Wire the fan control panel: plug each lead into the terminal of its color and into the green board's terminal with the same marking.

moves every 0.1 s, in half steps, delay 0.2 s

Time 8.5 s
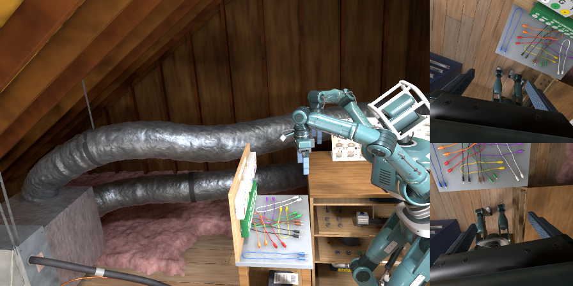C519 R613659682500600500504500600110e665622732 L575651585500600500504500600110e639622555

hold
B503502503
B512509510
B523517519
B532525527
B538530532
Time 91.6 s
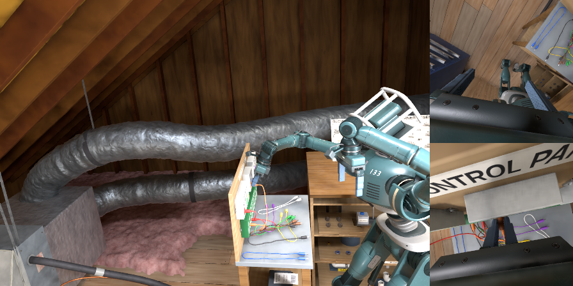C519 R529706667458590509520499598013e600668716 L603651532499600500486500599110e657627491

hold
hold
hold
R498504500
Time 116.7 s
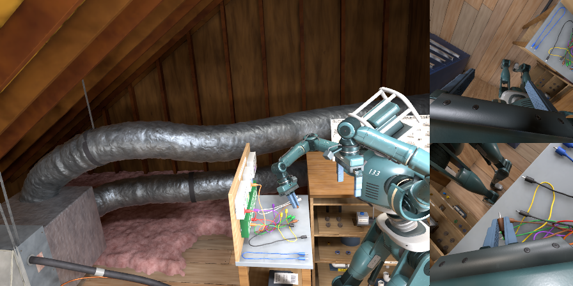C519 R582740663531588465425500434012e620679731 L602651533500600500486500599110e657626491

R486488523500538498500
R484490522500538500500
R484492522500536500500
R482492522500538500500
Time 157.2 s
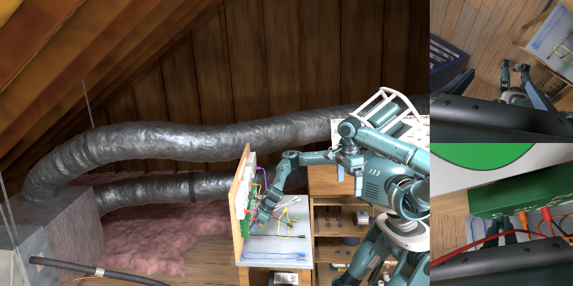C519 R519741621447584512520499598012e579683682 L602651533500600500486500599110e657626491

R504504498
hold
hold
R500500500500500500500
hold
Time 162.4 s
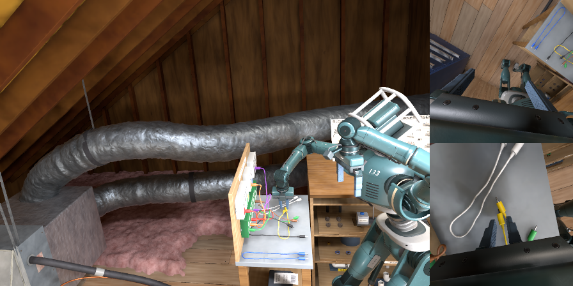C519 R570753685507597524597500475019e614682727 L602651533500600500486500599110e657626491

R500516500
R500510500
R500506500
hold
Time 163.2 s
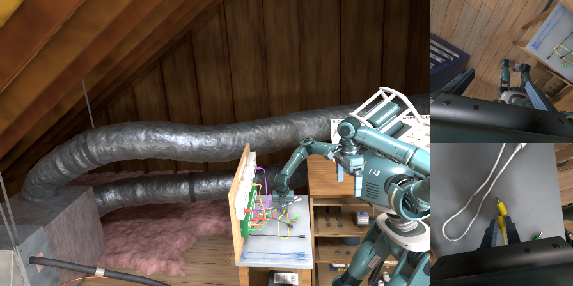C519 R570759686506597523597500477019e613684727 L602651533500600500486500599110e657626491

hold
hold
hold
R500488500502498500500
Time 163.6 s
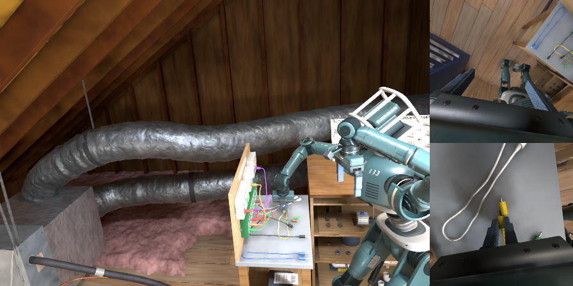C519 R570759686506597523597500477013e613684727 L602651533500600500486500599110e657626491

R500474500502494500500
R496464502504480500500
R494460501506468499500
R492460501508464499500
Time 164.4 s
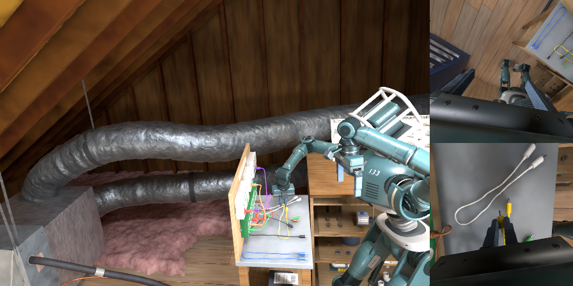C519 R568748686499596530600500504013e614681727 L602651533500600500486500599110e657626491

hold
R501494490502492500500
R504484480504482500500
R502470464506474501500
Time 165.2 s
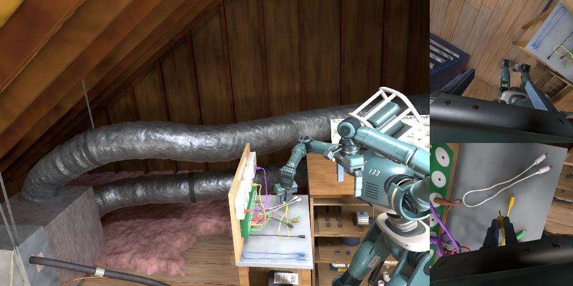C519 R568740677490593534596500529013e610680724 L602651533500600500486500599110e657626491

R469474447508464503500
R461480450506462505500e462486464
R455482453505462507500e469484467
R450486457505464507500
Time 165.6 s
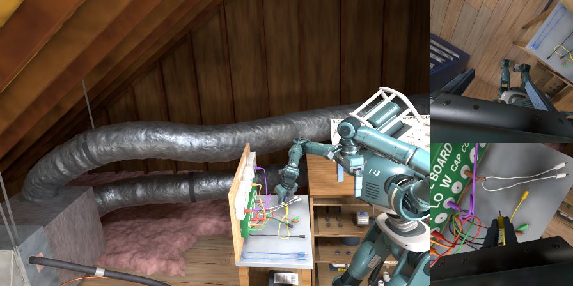C519 R562734666478591535584499554013e601678717 L602651533500600500486500599110e657626491

R446490462505464507500
R441494470505464507500
R438500477505462507500
R437506483505462509500
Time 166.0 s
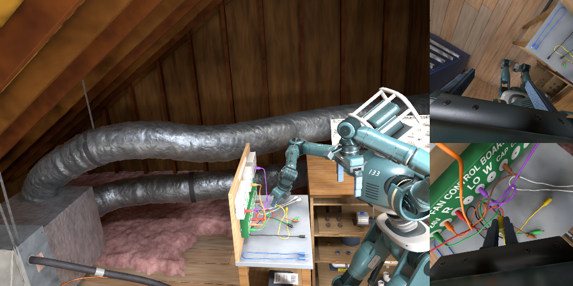C519 R551731657465588531566500575013e594676710 L602651533500600500486500599110e657627491

R437512489503464508500e498500498
R444522496503464508500
R456530501503464508500
R473536505501470508500
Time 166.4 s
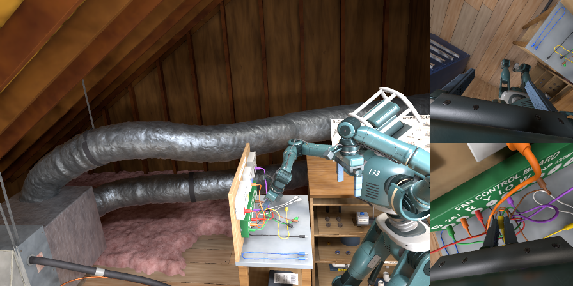C519 R537733653453585523543500590013e593676708 L602651533499600500486500599110e657626491

R486532503501476506500
R496522502502484504500
R498512500500492502500
R500508500500496500500
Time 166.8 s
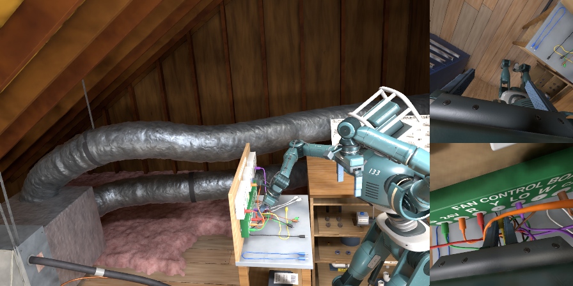C519 R532740654445582513522500597013e595679711 L602651533500600500486500599110e657626491

hold
hold
hold
hold
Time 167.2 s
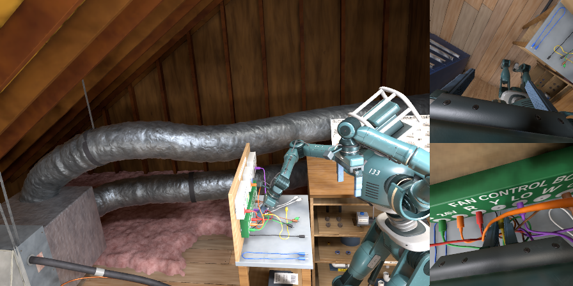C519 R532741654444582512520499598013e596680712 L602651533500600500486500599110e657626491

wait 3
R498500500
R494498501
R492498501
R490500501
R488502503
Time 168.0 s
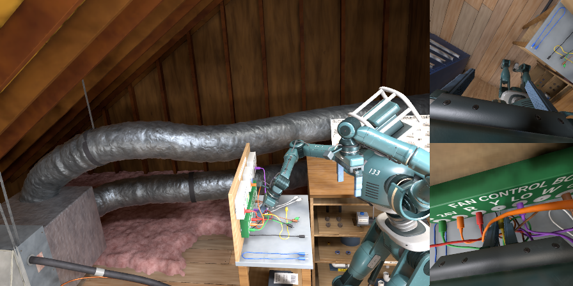C519 R531741654444582512520499598013e596680712 L602651533500600500486500599110e657626491

R488502503
R488498503
R486498503
R483500504500500502500
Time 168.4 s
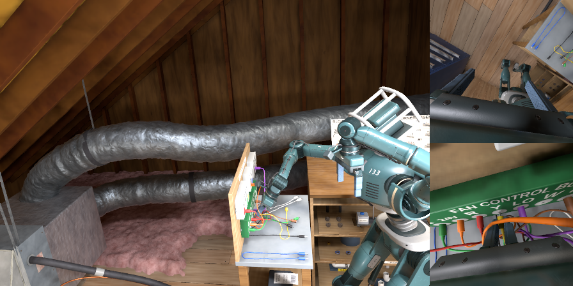C519 R529741654444582512520499598013e595680711 L602651533500600500486500599110e657626491

R483498504
R481498504
R477500506
R475500505
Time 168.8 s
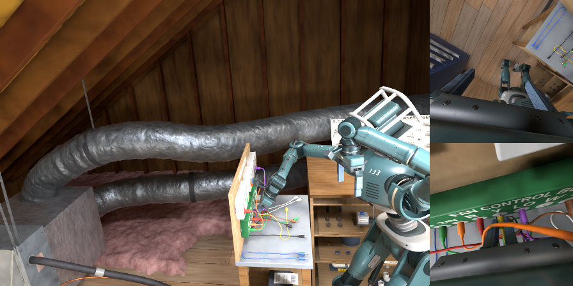C519 R528741655445583511519500598013e595680711 L602651533499600500486500599110e657626491

R475500505
R471498507
R467498507
R463498508
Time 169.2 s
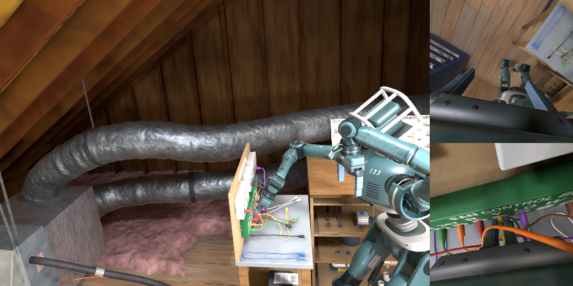C519 R527741655445583511519499598013e595680710 L603651533499600500486500599110e657626491

R496504500500500500500
hold
R496504500
hold
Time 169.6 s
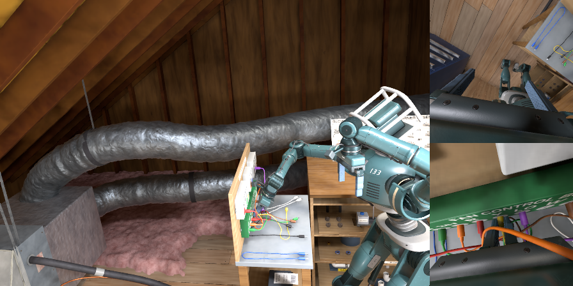C519 R527741655447584511519499598013e594680710 L602651533499600500486500599110e657626491

hold
hold
R498504500
R502504498
hold
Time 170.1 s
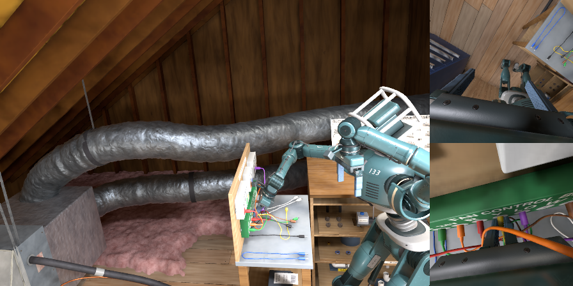C519 R527742655447584512520499598013e594680710 L602651533499600500486500599110e657626491

hold
hold
R502504498500500498512
hold
hold
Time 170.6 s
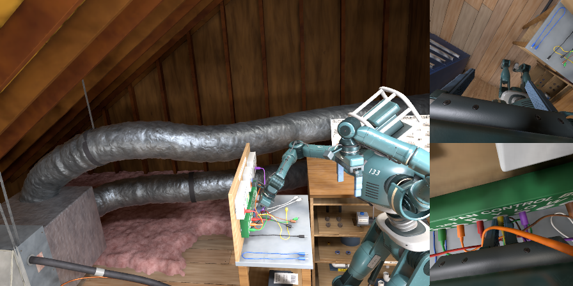C519 R527742655446583512520499598013e594680711 L602651533500600500486500599110e657626491

hold
R504496500
R508490499500504500500
R516482500500510500500
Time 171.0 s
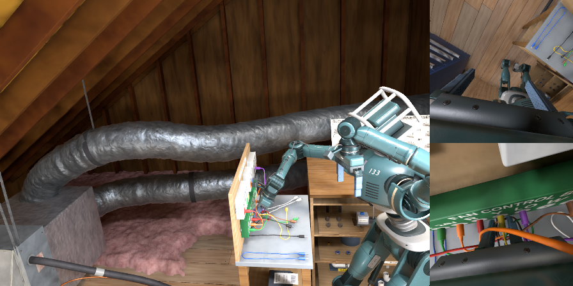C519 R527742655447584512520499598025e594681710 L602651533500600500486500599110e657626491

R526474499500518500500
R538468502500526502500
R550466505500532500500
R557468514500536500500e500486502
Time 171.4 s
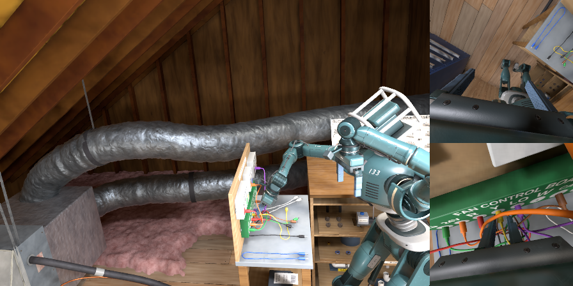C519 R532737655448584517529499596025e594679710 L602651533500600500486500599110e657626491

R560474518500538500500e502486504
R560480522500538500500e502492502
R560482526500538500500e503496506
R559488532500538500500e507496509 Le500500502
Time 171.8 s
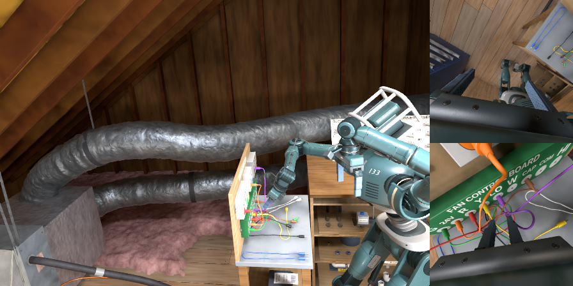C519 R544731658453583530554500584025e595677711 L602651533500600500486500599110e657626491

R557492536502538500500
R556494538502538498500
R554496540500538498500e515488514
R552500544500538500500e520476520
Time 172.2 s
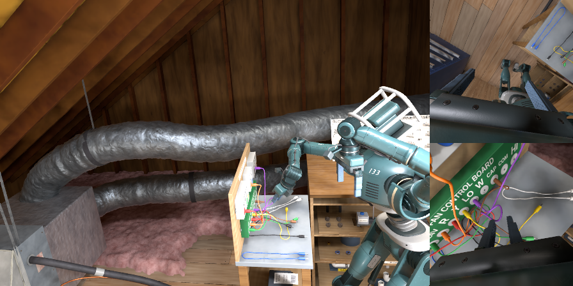C519 R557728665463583542576500566025e596676713 L602651533500600500486500599110e657626491

R549502547500538500500e524476523
R547504547500538500500e524490521
R545506549500538500500
R545512553502538498500
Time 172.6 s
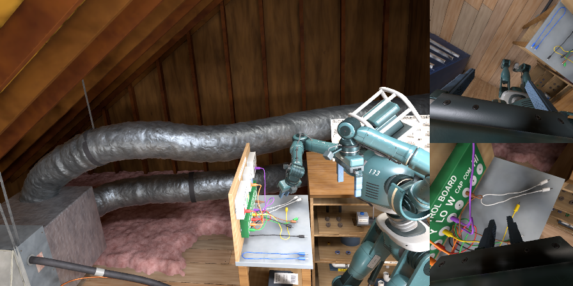C519 R568728675477583551591500542025e601673717 L602651533500600500486500599110e657626491

R541512553502538500500
R539514554500538500500
R536516556500538500500
R534518556500538500500
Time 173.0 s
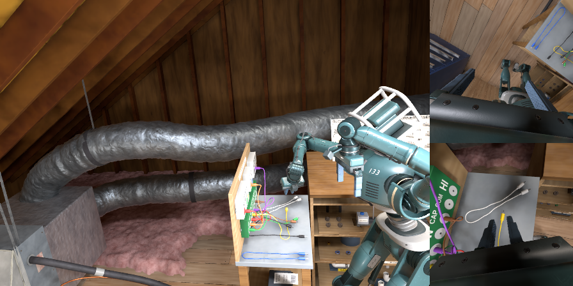C519 R578730686492583556599500514025e608674723 L602651533500600500486500599110e657626490

R532520558500538500500
R530522557500538500500
R528524557502538500500
R524526557502538498500
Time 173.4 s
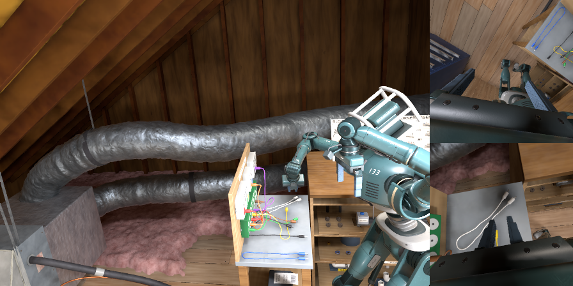C519 R585734698508583556599501485025e618676730 L602651533500600500486500599110e657626490

R520530558500538500500
R518532556500536500500
R516536554500536500500
R511540547500538500500
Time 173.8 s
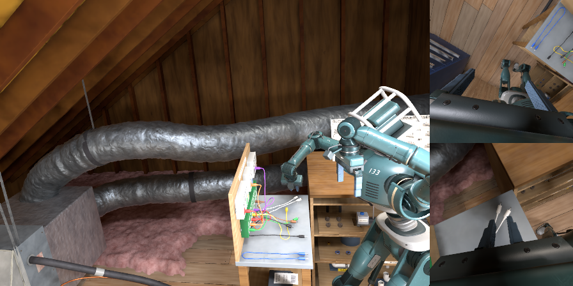C519 R590741711524582551590500457025e627678734 L602651533500600500486500599110e657626490

R506542539500538500500
R503534524500532500500
R501522510500522500500
R500512502500512500500
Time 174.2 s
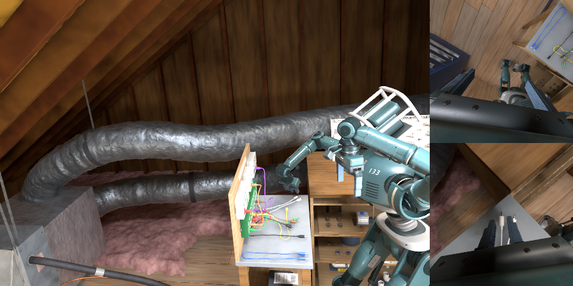C519 R593749720538582542575500434025e631679735 L602651533500600500486500599110e657626490

R500506500500508500500
hold
hold
R498500500
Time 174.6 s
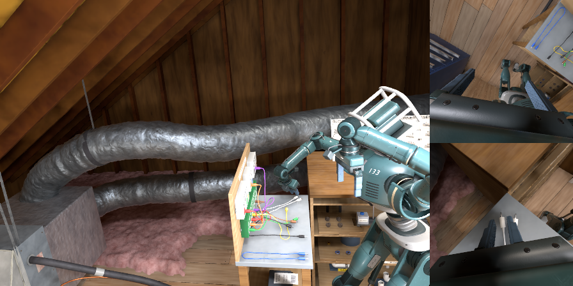C519 R593752721542582539568500427025e630679735 L602651533500600500486500599110e657626490

hold
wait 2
R502510504
R501522506502500500500
R500528504
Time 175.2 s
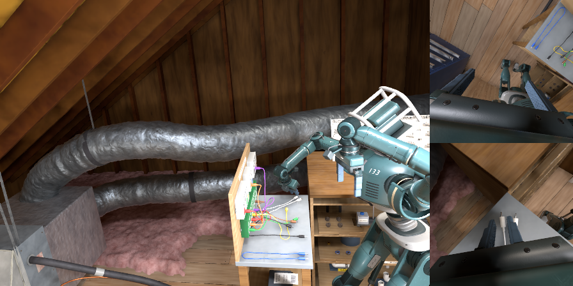C519 R593752721542582539568500427025e630680735 L602651533500600500486500599110e657626490

R500526500
R500522500
R500518500
R500512500
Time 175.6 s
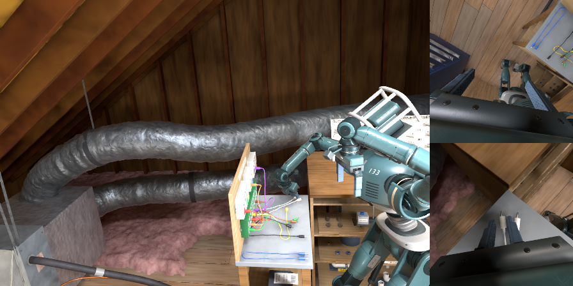C519 R593757722542582539568500427025e628680734 L602651533500600500486500599110e657626490

R500506500
R500504500
R500504500500500500475
hold
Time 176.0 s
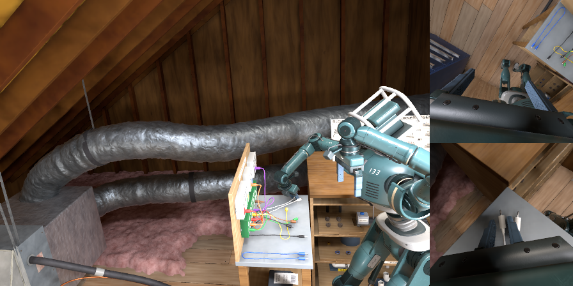C519 R593759722542582539568501427025e627681734 L602651532500600500486500599110e657626490

hold
hold
hold
hold
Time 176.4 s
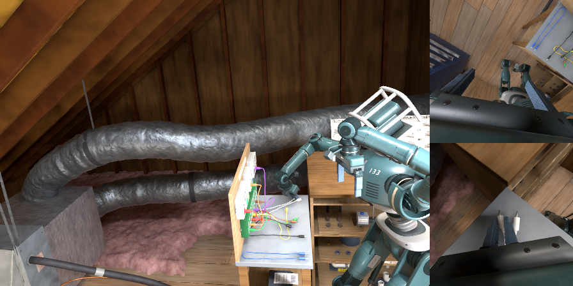C519 R593759721542582539568500427013e627681734 L602651532500600500486500599110e657626490

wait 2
R498492504500498502500
R498480504500494502500
R498466502500482500500
R496458502500468500500
R492458501500462500500
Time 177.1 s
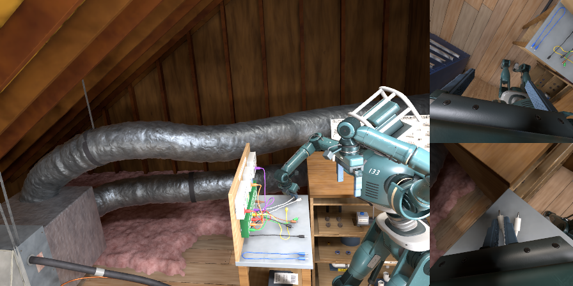C519 R592757722540582541571501429013e628681734 L602651533500600500486500599110e657626491

R492466503502466500500
R494480501502478500500
hold
hold
